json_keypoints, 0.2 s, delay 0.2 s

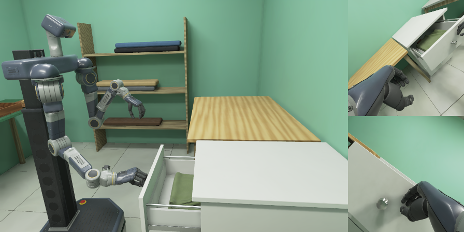R 490 -276 111, 70 13 -71, 70 12 71, 6, tips 15 36 124, 21 58 126, 4 58 125, -13 58 123, -28 60 109. L 381 175 303, 5 -1 -100, -97 25 -5, 31, tips 15 -24 124, 21 -70 125, 4 -70 125, -13 -71 122, -28 -73 109. Base. Camera 687 -1230 747, -5 95 -30, 100 3 -4
{"right": {"points": [406.4, -291.7, 196.0, 480.8, -277.7, 101.9, 499.1, -274.6, 120.5], "thumb": [15.3, 36.4, 124.3], "index": [21.2, 57.8, 125.9], "middle": [4.0, 57.7, 125.4], "ring": [-12.8, 58.2, 122.6], "little": [-28.0, 60.2, 109.0]}, "left": {"points": [375.1, 176.4, 422.4, 356.8, 181.3, 301.2, 406.2, 168.5, 304.0], "thumb": [15.1, -23.7, 124.3], "index": [20.9, -69.8, 125.4], "middle": [3.6, -69.9, 125.1], "ring": [-12.6, -70.7, 121.6], "little": [-27.7, -72.6, 109.1]}, "base": [0.0, 0.0, 0.000]}

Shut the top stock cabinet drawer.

{"right": {"points": [453.8, -296.7, 196.2, 527.5, -282.8, 101.5, 546.9, -279.5, 121.1], "thumb": [15.5, 36.1, 124.8], "index": [21.2, 57.7, 125.9], "middle": [3.3, 60.6, 126.5], "ring": [-13.7, 61.2, 122.6], "little": [-28.0, 60.2, 109.1]}, "left": {"points": [375.6, 176.3, 422.2, 357.2, 181.2, 301.0, 406.5, 168.4, 303.7], "thumb": [15.0, -23.6, 124.3], "middle": [4.4, -70.6, 125.4], "ring": [-12.6, -71.1, 121.6], "little": [-27.4, -72.9, 109.1]}, "base": [0.1, -0.2, 0.000]}
